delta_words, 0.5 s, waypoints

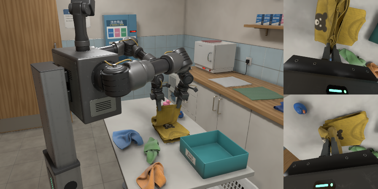R 223 561 1329, -18 97 17, 28 22 -94, 6. L 99 561 1293, 10 99 8, 30 5 -95, 7. Base. Camera 1533, -1 34 94, 100 2 0

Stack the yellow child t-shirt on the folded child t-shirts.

R right 19 down 52 near 49 tipnear 1 close 2 L right 19 down 51 near 50 tipaway 1 tipleft 1 close 3 B500500500
